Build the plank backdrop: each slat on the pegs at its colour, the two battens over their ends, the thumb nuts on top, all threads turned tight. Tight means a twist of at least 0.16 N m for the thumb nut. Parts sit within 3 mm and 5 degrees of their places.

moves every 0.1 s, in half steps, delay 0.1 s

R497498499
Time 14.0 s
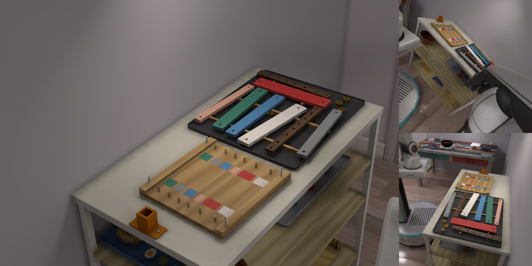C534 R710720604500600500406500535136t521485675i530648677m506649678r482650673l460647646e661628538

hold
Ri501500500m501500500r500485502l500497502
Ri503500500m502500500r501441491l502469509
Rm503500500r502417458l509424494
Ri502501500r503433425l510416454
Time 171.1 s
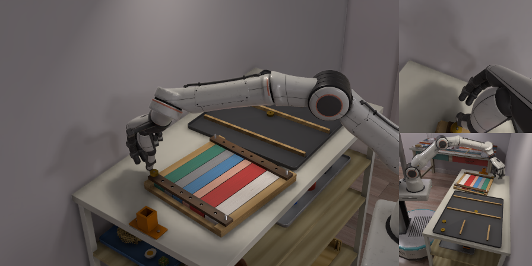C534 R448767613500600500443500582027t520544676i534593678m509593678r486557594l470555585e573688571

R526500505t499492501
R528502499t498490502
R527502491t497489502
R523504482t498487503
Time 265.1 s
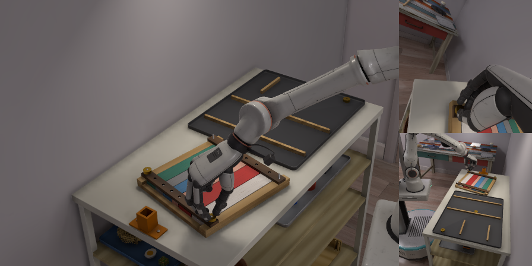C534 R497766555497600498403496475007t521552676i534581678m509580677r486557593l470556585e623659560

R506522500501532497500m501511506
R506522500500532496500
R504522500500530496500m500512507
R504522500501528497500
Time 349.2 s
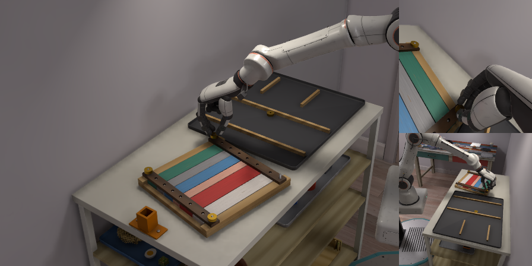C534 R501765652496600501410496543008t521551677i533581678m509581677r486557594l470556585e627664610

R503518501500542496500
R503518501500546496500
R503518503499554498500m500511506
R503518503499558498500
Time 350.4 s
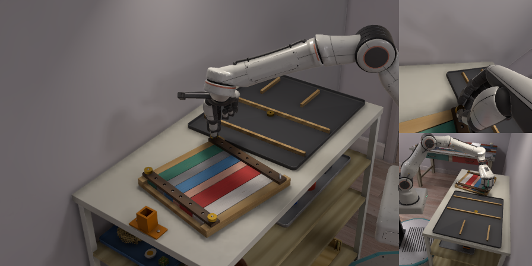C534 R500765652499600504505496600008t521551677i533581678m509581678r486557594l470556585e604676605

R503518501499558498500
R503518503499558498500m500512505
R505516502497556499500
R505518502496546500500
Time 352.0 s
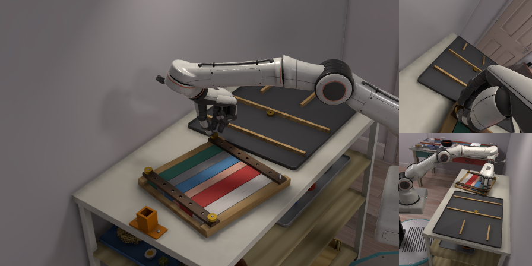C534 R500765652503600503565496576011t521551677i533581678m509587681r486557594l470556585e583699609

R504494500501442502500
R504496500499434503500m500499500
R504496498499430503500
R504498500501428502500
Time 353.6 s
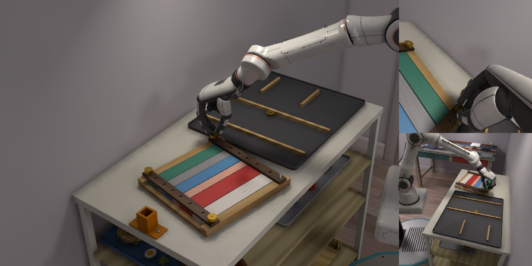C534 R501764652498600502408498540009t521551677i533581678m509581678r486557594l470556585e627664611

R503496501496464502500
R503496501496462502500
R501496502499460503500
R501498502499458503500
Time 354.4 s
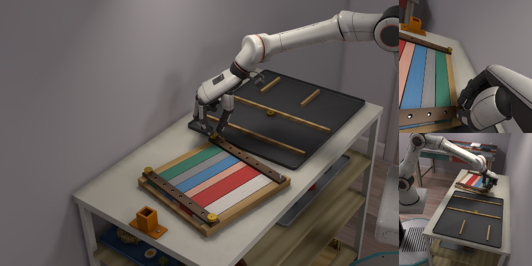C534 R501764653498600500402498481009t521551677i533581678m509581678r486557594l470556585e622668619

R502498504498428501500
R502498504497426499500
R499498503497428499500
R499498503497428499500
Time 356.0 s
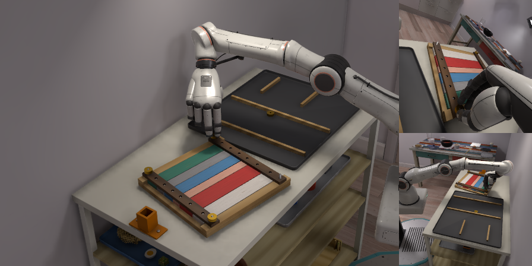C534 R500766653500600496493496400008t521551677i533581678m509579676r486557594l470556585e587710639

R506512504500544500500m500504503
R506512504502554499500
R505512502502558499500m501505504
R506514500500558500500
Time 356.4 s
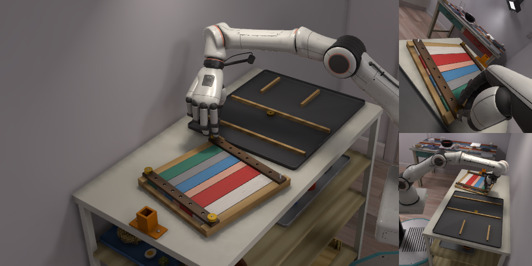C534 R500766653499600496463496407008t521551677i533581678m508579676r486557594l470556585e597694636

R506514500500558500500
R506514500502558499500m501506504
R506514500502558499500t501502499m500507505
R508514499500558500500
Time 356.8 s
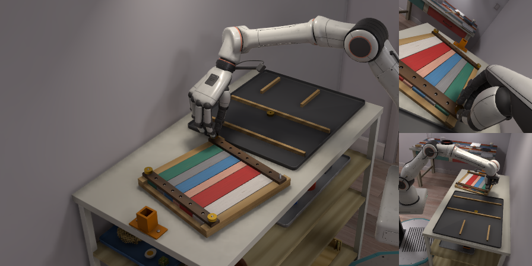C534 R500766653498600497427497432008t521551677i533581678m509579676r486557594l470556585e608679629

R507514497500558500500m500508505
R506516498502558499500t501501500
R506516498501556497500t501500500m501508505
R506516498501556497500m501509505
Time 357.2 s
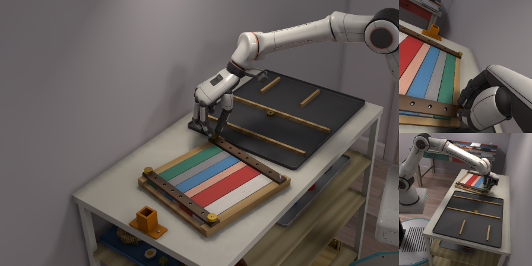C534 R500766653497600498405496470006t521553676i533581678m509579677r486557594l470556585e619670621

R505518496501550497500m501509505
R505518496501544497500t500499500
R506518498501540497500m500509506
R504518498501538497500t500499501m500510506
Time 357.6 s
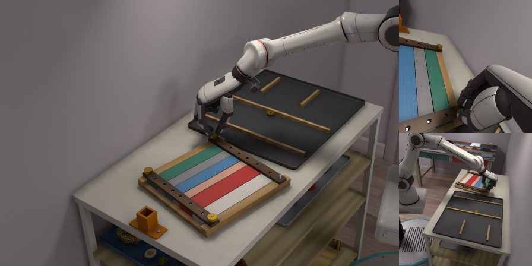C534 R500766653496600500400496508007t522553676i533581678m509580677r486557594l470556585e624666615

R504518498499536498500
R504520498498536496500
R504520498498536496500m501511506
R504520498500534496500m501512506
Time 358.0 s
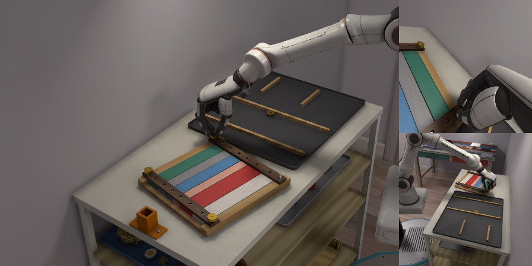C534 R500765653496600501407496536007t522552677i533581678m509579677r486557594l470556585e626665612

R504520498500536496500
R504520498499542498500
R504520498499548498500t500500499
R503520501499552498500m501512505
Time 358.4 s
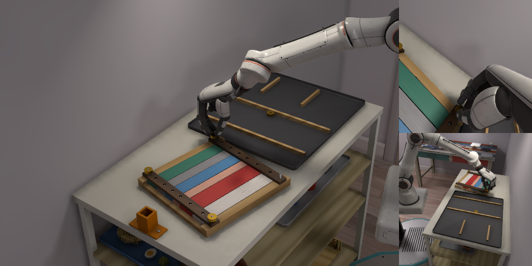C534 R500765652496600502420496560008t522552677i533581678m509580678r486557594l470556585e625665609

R503520501498556496500m501512505
R503518501498558496500
R502518499498558496500
R502518499498558496500
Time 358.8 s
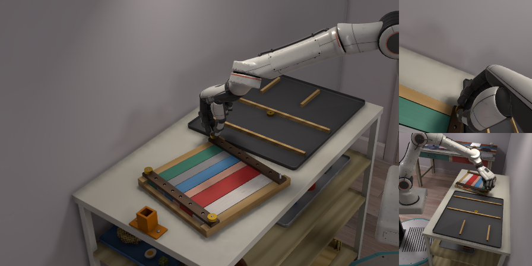C534 R500765652497600502451496587008t522552676i533581678m509581678r486557594l470556585e619667607

R503518501498558496500m500511505
R501508502501558497500t500500501m499494497
R501508502501558497500m499490495
R500510500499558498500t501502500i500499500m499489495r500500499l500500499
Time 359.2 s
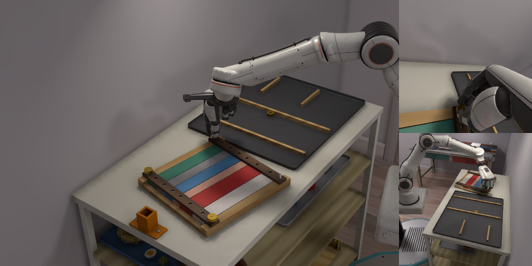C534 R500767652499600503493497600013t520552676i533581678m509590682r486557594l470556585e607674606

R501510502499556498500t502507498i499496499m500491497r500500496l500500496
R501510502501558497500t502505498i500497499l501500496
R500510500501558497500t502505498i500498499r500500496l501501496
R500510500499550498500t502506499m499493497r500500496l501501496
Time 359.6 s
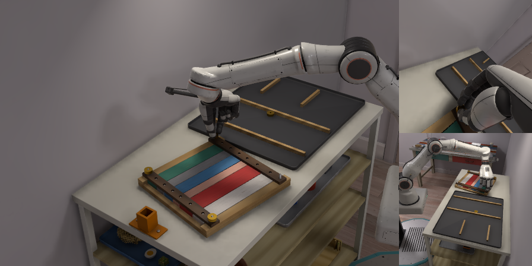C534 R500767652501600503541497591006t520554675i533578677m509583679r486557590l470556581e591689607

R501510502497538499500t502506499i500499500m499492497r500500496
R500510500499524498500t502507498m499491496r500501496l500501497
Rt501505499m500492497r500501496l500501497
Rt501502499i500501500m500493497r499501496l500501497
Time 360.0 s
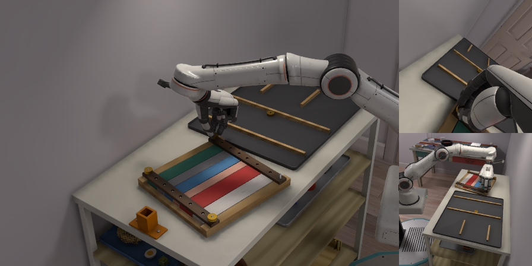C534 R500766652502600503562496578003t521556675i533578677m509584679r486557585l470557577e585697608

R503510501498500501500t501499500m500494497r499501497l500501497
Rt501498501i500502501r499502499l500501499
Rt501499501l500500501
Rt501503499i500499499m500492497l501500501
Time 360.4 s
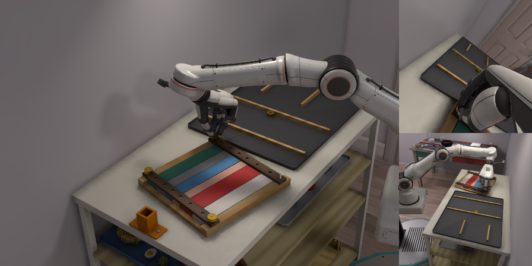C534 R500767652502600502563497578003t521557675i533579677m509583679r486559581l469559574e585697609

R500504500t501502499r500501499l501500499
R500492500t501501500i500499500m500493498r500502498
R500486500t501502500m500493497
R502486499t501504499i499498500m500492496
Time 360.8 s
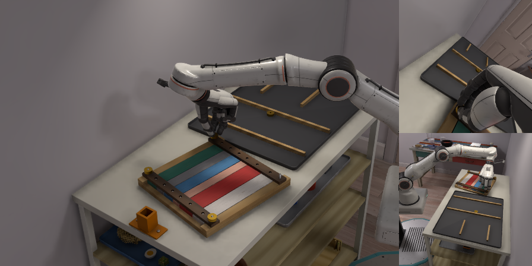C534 R500766652502600502563497578002t522557675i533578677m509582679r486561581l469559573e585698609

R502488499500490500500t500502499i499499499m500494497r500500499l500501499
R502492499500474500500t499493502i501503501m500502500r500496513l501497512
R504496500500458500500
R504496500501444502500i501503501l501498509
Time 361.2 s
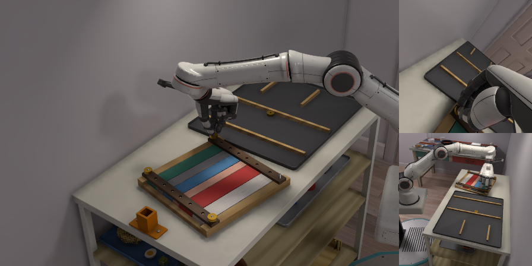C534 R500765652503600502552497586002t522555675i533579677m509579677r486557588l470556580e587694608

R504496500501434502500t500498501r500500503
R504496500501430502500
R504496500501432502500
R505496502499432503500
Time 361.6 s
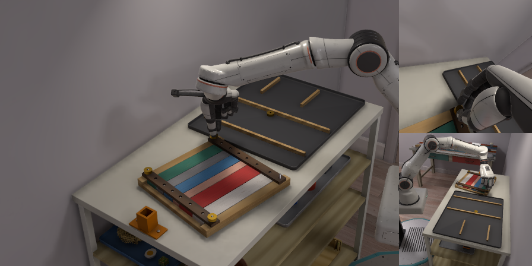C534 R500764652501600503504497600008t521552677i534581678m509581677r486557594l470556585e602678606

R505496502499428503500
R505496502499430503500
R505498502500430504500
R505498502499430503500
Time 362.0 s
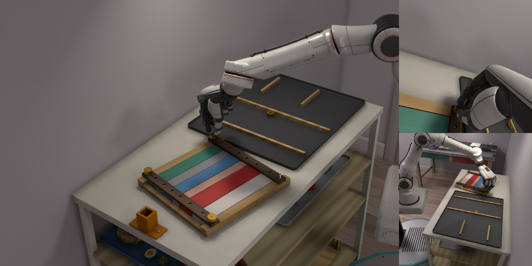C534 R500765652500600502452498588008t521552677i534581678m509581677r486557594l470556585e616669606

R507496501499436503500
R505496502499446503500
R503496503499456503500
R502498504499460503500
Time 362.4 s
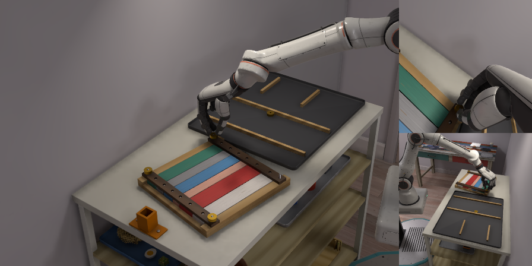C534 R501765652499600502418498558008t521552677i534581678m509581677r486557594l470556585e625665609

R503498501499460503500
R503496501496462502500
R503496503496462502500
R503496503499462503500
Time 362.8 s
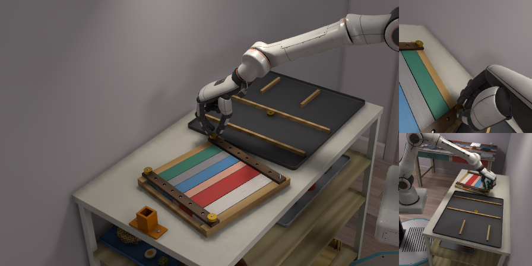C534 R501764652498600501405498531008t521552677i534581678m509581677r486557594l470556585e626664611

R503496501499462503500
R501496502498460501500
R501498502498458501500
R501498502496452502500
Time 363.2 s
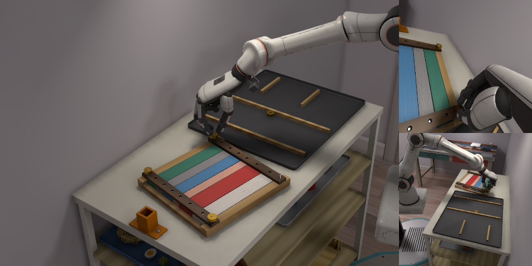C534 R501764652498600501400498498008t521552677i534581678m509581677r486557594l470556585e624666616

R501496502496446502500
R502496504498438501500
R503498503498434501500
R502498504496430502500
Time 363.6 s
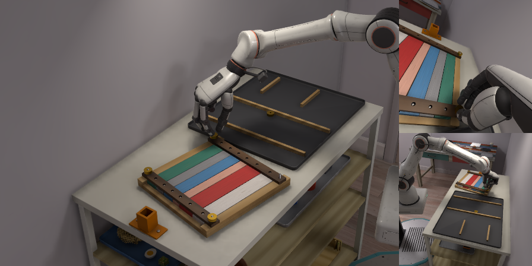C534 R501764653498600500408498460008t521552677i534581678m509581677r486557594l470556585e619670621

R502498504497430499500
R501498502497430499500
R501500502497430499500
R501500502497434497500
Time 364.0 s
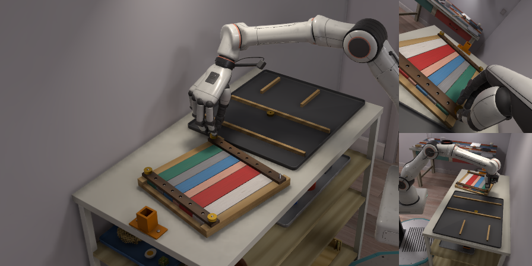C534 R500764653497600498442497419008t521552677i534581678m509581677r486557594l470556585e607681631

R501500502497440497500
R500500500498444496500
R500500500498454496500
R501500497498464496500
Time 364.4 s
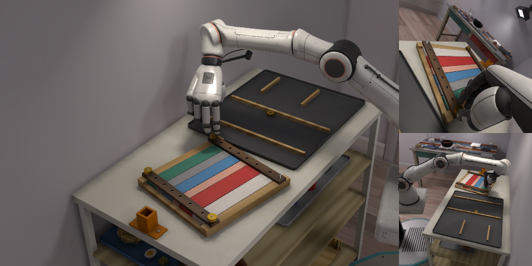C534 R500764653499600497483497401008t521552677i534581678m509581677r486557594l470556585e593700637

R504504498499478498500
R503514497
R506516498499502498500
R504516498499506498500
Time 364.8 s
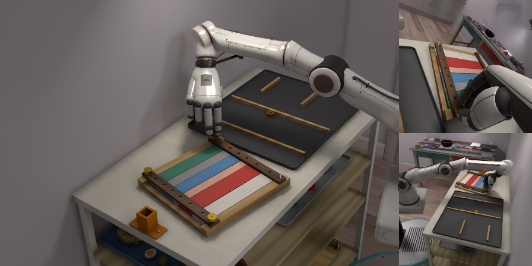C534 R500766653500600496497496400008t521552677i534581678m509581677r486557594l470556585e586713639

R505514502501514497500
R503514503501524497500m500502502
R505512502500538500500m500503503
R506512504500550500500
